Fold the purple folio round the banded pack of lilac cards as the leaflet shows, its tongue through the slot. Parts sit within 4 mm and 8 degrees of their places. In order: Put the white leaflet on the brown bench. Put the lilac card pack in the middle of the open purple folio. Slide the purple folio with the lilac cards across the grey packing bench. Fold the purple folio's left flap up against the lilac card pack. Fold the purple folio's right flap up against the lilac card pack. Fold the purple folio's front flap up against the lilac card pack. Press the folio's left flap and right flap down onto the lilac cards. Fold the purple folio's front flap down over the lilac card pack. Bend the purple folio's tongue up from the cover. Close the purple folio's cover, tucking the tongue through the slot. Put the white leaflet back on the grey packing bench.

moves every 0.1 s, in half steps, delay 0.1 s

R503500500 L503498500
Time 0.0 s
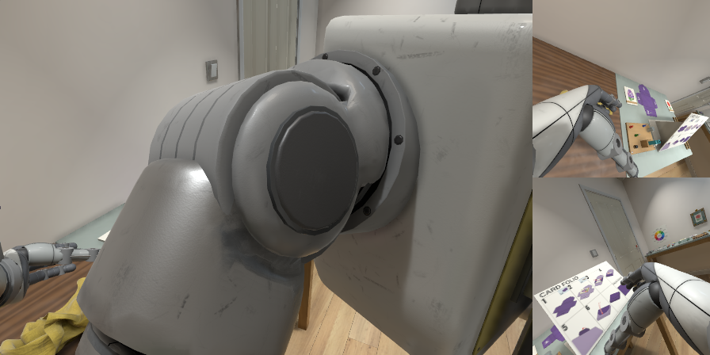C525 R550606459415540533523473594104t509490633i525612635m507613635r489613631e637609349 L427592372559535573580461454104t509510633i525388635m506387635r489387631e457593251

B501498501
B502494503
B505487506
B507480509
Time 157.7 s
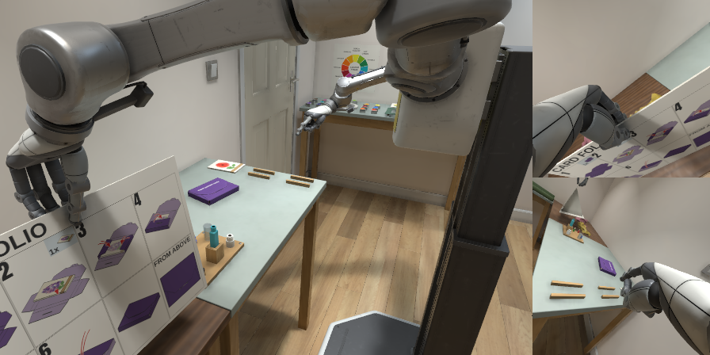C525 R549615608469594486414466461000t527586602i531618631m505543570r489541563e662538615 L432563359502600498588497453000t517459634i525446635m507444635r489440630e537494336

L482416564t501482493
L503446590t501482493
L521474605t501482493
L531488611t501482493i497510496
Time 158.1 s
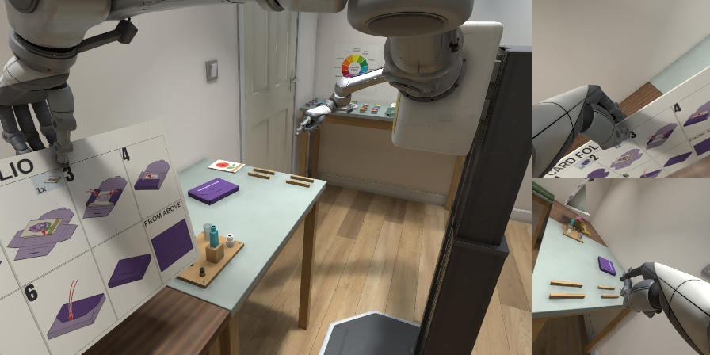C525 R548616608469594486414466461000t527586602i531618631m505543570r489541563e662538615 L427547371503600498588496454000t517459634i525445635m507444635r489440630e533492339

L532496613t501482493
L530498614t501482493
L530498614t501482493
L532496613t501482493
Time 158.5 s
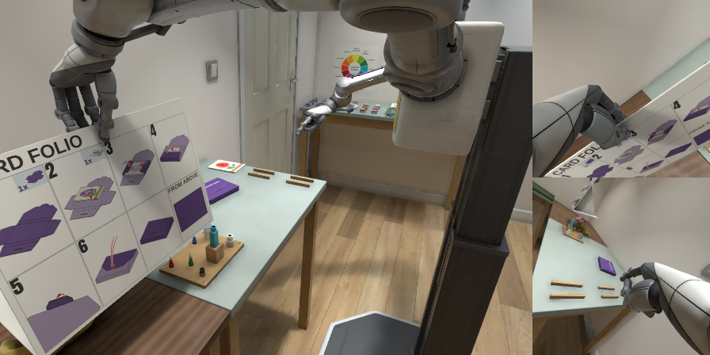C525 R548615608469594486414466461000t527586602i531618631m505543570r489541563e662538615 L433546394503600497589496454000t517459634i525445635m507444635r489440630e531491340

L532498613t501482494e464486526
L531496611t501482494
L531494611t501483494
L531498611502500499500t501483493
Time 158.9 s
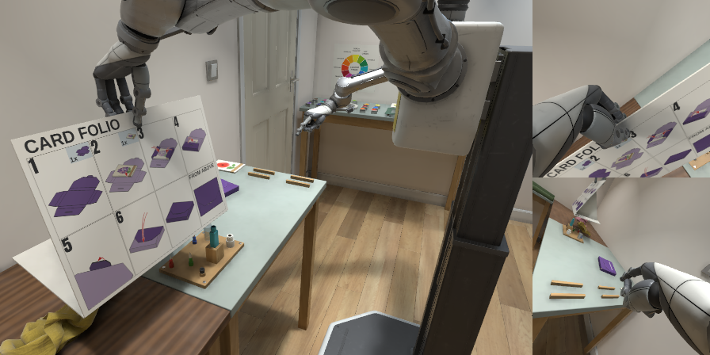C525 R548615608469594486414466461000t527586602i531618631m505543570r489541563e662538615 L439546417503600497588496454000t517458634i525444636m507444635r489440630e524489345

L532498613t501482493
L535498610t501482493e447480552
L542496606t501483493e451478555
L551496602t501483493e453478556
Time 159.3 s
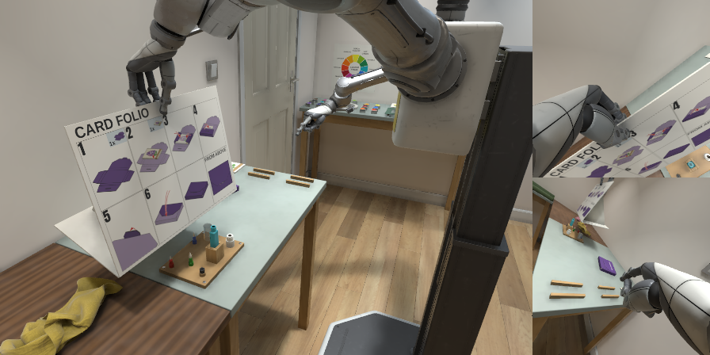C525 R548616608469594486414466461000t527586602i531618631m505543570r489541563e662538615 L445546440503600498589496454000t517458634i525444636m507444635r489440630e514486354

L562496597t501483493e456482556
L569496593t501483493e459482557
L571496592t501483493e459480562
L570496591t500483493e458480569
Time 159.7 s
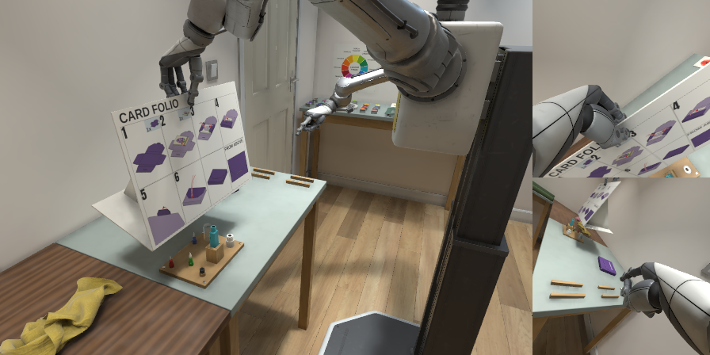C525 R548616608469594486414466461000t527586602i531618631m505543570r489541563e662538615 L457546461503600498589496454000t517458634i525444636m507444635r489440630e505482365

L573498592t500483493e457478578
L573498592t500483494e459478586
L572498590t500483494e463478593
L572496590t500483494e468476600
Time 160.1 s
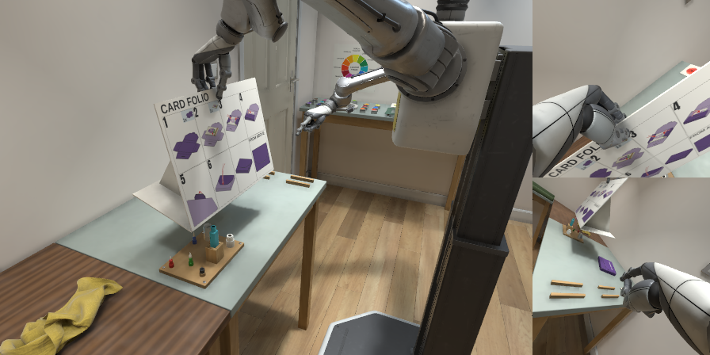C525 R548616608469594486414466461000t527586602i531618631m505543570r489541563e662538615 L471546480503600498589496454000t517458634i525444636m507444635r489440630e497477380

L572496590502500499500t500483493e473476606
L572496590t500482493e480478611
L572498590t500482493e486480615
L571500588t500483493m499507497e493482619
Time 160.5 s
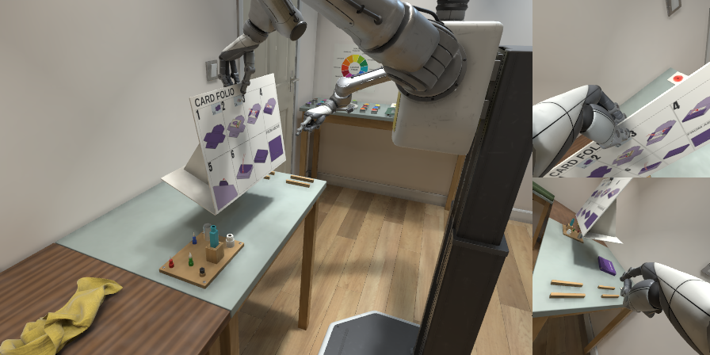C525 R548616608469594486414466461000t527586602i531618631m505543570r489541563e662538615 L483546497503600498589496454000t517458634i525444636m507444635r489440630e491472402

L567516579t500483493e492496613
L558546561t500483493i498510496e488516601
L541580536t500483493
L525600510t500483493
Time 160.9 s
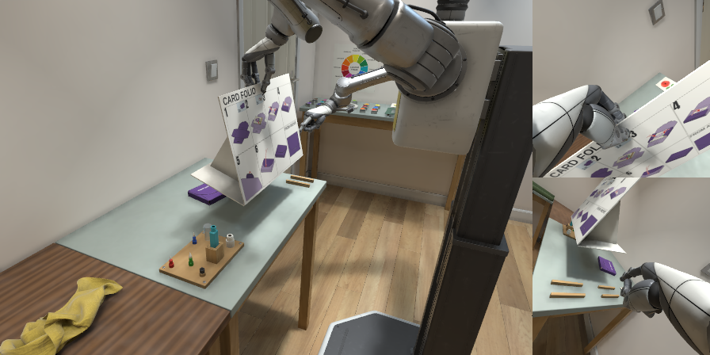C525 R549616609469594486414466461000t527586602i531618631m505543570r489541563e662538615 L499550516503600498589496454000t517458634i525444636m507444636r489440630e490471424

L513606496t500483493m499507496
L509602491t500483493e473576531
L507584492t500483493i498509496e481562525
L506562495t500482493
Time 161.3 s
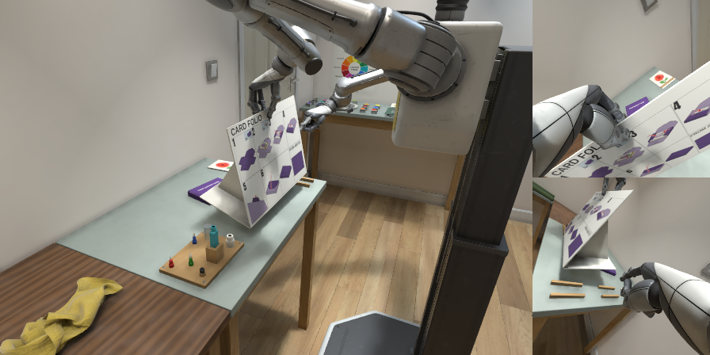C525 R548616608469594486414466461000t527586602i531618631m505543570r489541563e662538615 L502572518503600498588496454000t517458634i525445635m506444635r489440630e484485434

L494542501498500496500t500482493m500506497
L473530508496500491500t500483493i498510496
L456524514492500484500t500483493
L447522519491500480500t500483494
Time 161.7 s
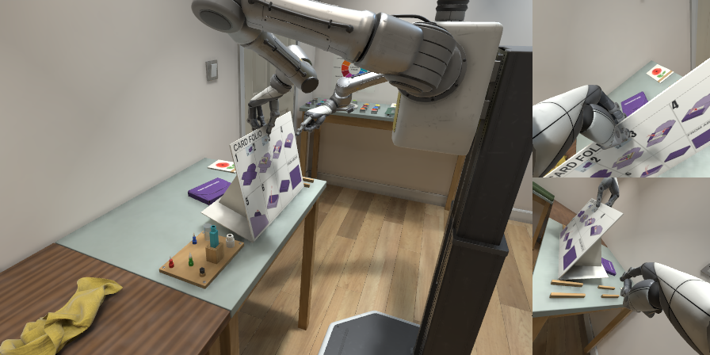C525 R549616609469594486414466461000t527586602i531618631m505543570r489541563e662538615 L501583519506600497588493454000t517458633i525444635m506444635r489440630e482493436

L448520521491500480500t499483494e500504509
L453520518491500480500t499483494e501504515
L460516515492500484500t499483493e501508515
L466514512493500486500t499483493e500516518
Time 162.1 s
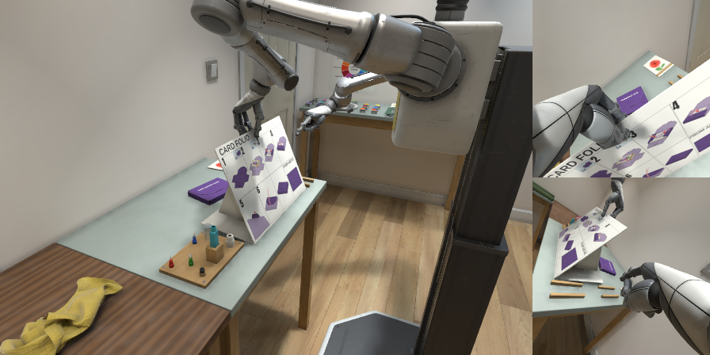C525 R548616608469594486414466461000t527586602i531618631m505543570r489541563e662538615 L491587523520597489586477455000t517458634i526444636m506444635r489440630e481494437

L475512508496500491500t499483493e500512513
L488504503500500496500t499483493
Lt499483493
Lt499483493
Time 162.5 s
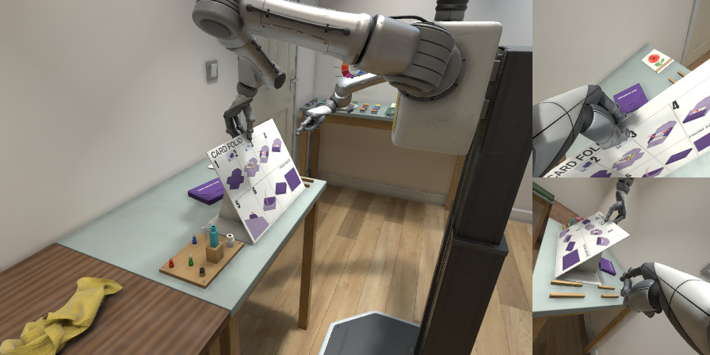C525 R548616609469594486414466461000t527586602i531618631m505543570r489541563e662538615 L486590525528595486584469456000t517458633i526444635m506444635r489440630e481496439

Lt499483493
Lt499483494
L500498496t499483494
L499500494t499483494
L499500494t499483493
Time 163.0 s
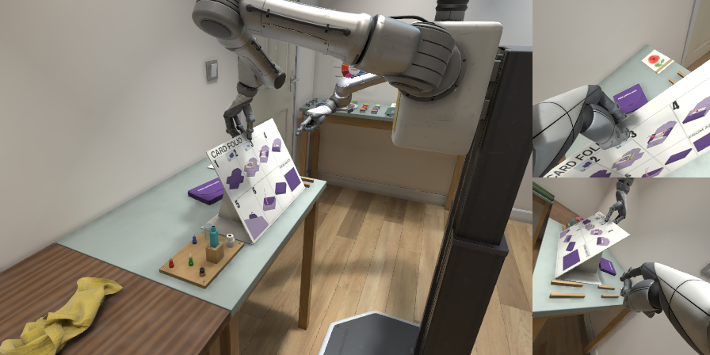C525 R548616608469594486414466461000t527586602i531618631m505543570r489541563e662538615 L486590525528595486584469456000t517458634i526444636m506444635r489440630e481496439

Lt499483493
Lt499483493
Lt499483493
Lt499486495i498508497m500505497
Lt500495498i499503499m500502499
Lt500501500i500499500m500499500
Lr500499500
Li500499500m500499500r500498500
Lt500501500i500499500m500499500
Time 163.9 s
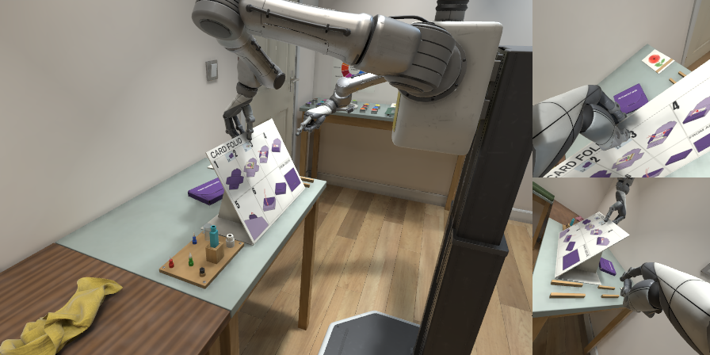C525 R548616608469594486414466461000t527586602i531618631m505543570r489541563e662538615 L485590525528595486584469456001t517460634i526443636m507443635r489440630e481496438

Lt500502500i500497500m500497500r500497500
Lt499507500i500492500m500492500r500493500
Lt498510500i500488500m500489500r500489501
Lt498512500i499487500m500487500r500488501
Lt498512500i499488500m500488500r500488501
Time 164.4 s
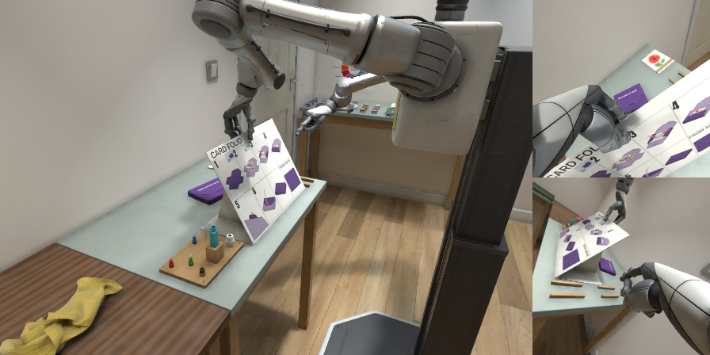C525 R548616608469594486414466461000t527586602i531618631m505543570r489541563e662538615 L485590525528595486584469456010t516464634i526438636m507437635r489435630e481496438

Lt498512500i499489500m500488500r500488500
Lt498512500i500489500m500489500r500488500
Lt498512500i500489500m500489500r500488500
Lt498511500i500488500m500489500r500488500
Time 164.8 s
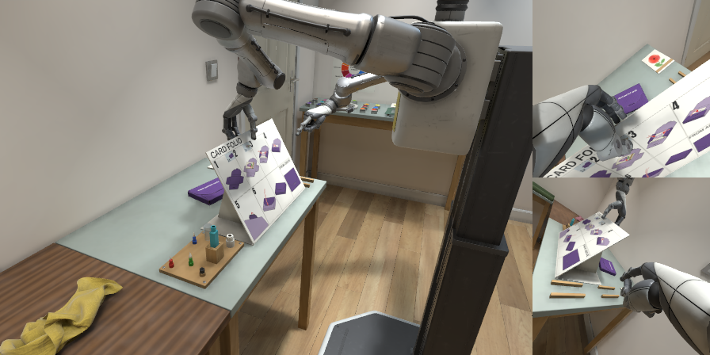C525 R548616608469594486414466461000t527586602i531618631m505543570r489541563e662538615 L485590525528595486584469456044t513481634i525421636m507420635r489417631e481496438

Lt498510500i500489500m500489500r500489500
Lt499506500r500494500
Lt500502500r500499500
Lt500499500
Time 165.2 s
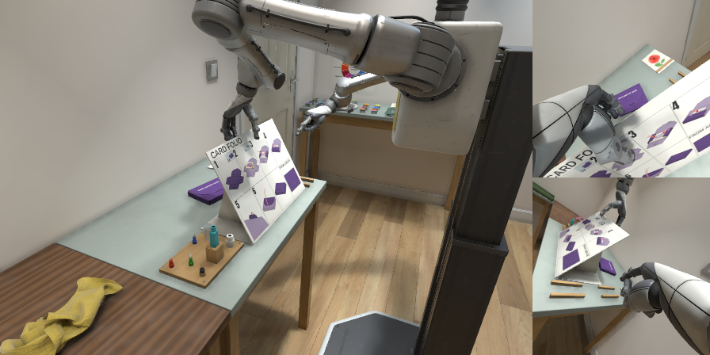C525 R548616608469594486414466461000t527586602i531618631m505543570r489541563e662538615 L485590525528595486584469456069t511493634i525407636m507407635r489404631e481496438

Lr500502500
hold
L496492497
L491482500
L486470502
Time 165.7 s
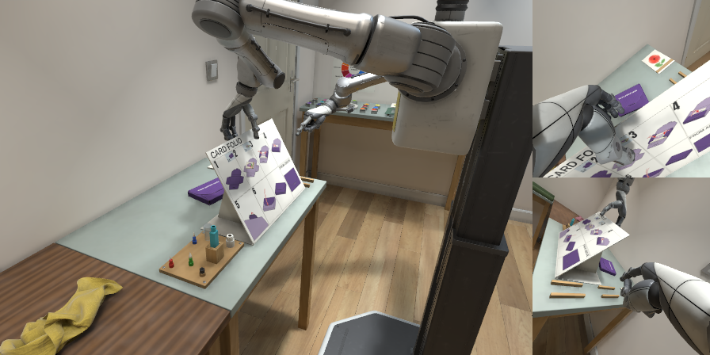C525 R548616608469594486414466461000t527586602i531618631m505543570r489541563e662538615 L485589525528595486584469456070t512492634i525406636m507406635r489405631e481496438

L483460506
L483454506501500502500
L482452504503500505500
L475444490507498514500e507468481
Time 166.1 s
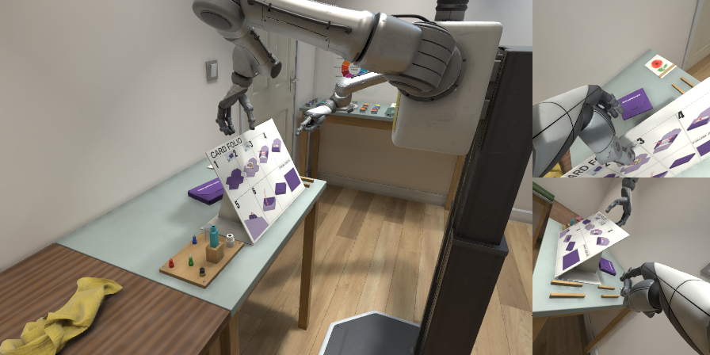C525 R548616608469594486414466461000t527586602i531618631m505543570r489541563e662538615 L481582527527595487584470456070t512492634i525406636m507406635r489406631e482492438

L466436472511498523500e507462459
L461436452513498527500
L462446438513498527500
L463454436513496527500
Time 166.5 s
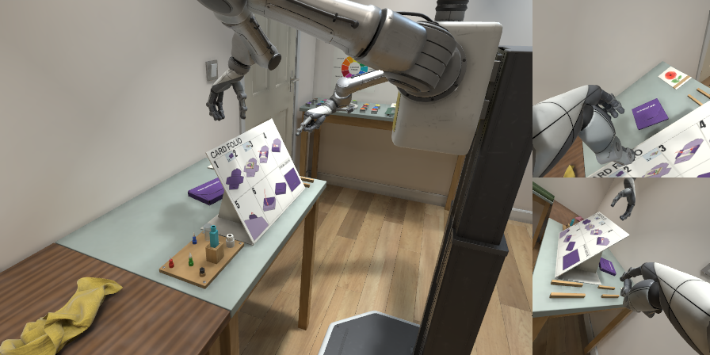C525 R548616608469594486415466461000t527586602i531618631m505543570r489541563e662538615 L474570521512599494588487455070t512492634i525406636m507406635r489406631e483485429

L465460441512496525500
L473470453510498522500
L481478465508498516500
L491488480504500509500e502498481
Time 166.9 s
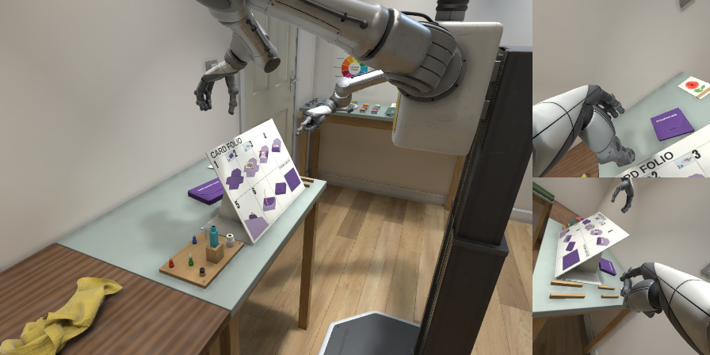C525 R548616608469594486414466461000t527586602i531618631m505543570r489541563e662538615 L466562511495600503590506457070t512492634i525406636m507406635r489406631e484484414

hold
L501498497
hold
hold
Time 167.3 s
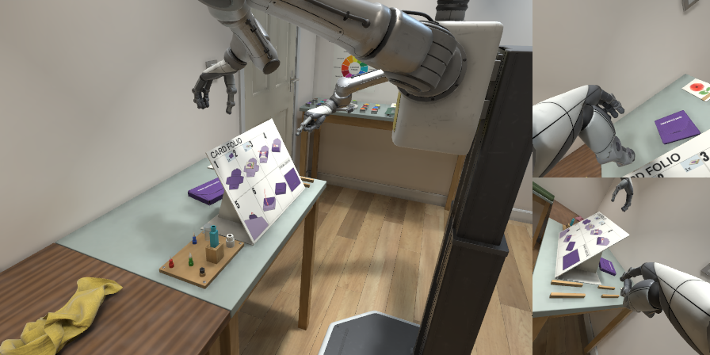C525 R548616609469594486414466461000t527586602i531618631m505543570r489541563e662538615 L465561510492600504590509457070t512492634i525406636m507406635r489406631e484484411

hold
hold
hold
hold
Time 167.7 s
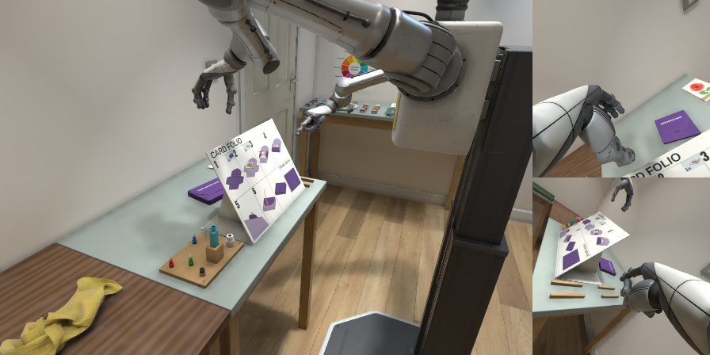C525 R548616608469594486414466461000t527586602i531618631m505543570r489541563e662538615 L465561509492600504590509457070t512492634i525406636m507406635r489406631e484484411

hold
hold
hold
hold
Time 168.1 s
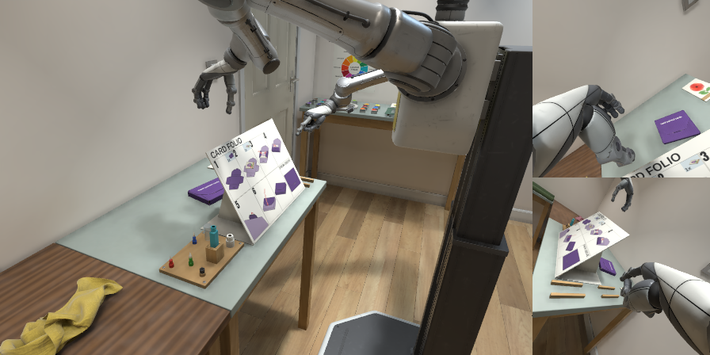C525 R548616608469594486414466461000t527586602i531618631m505543570r489541563e662538615 L465561509492600504590509457070t512492634i525406636m507406635r489406631e484484411

done
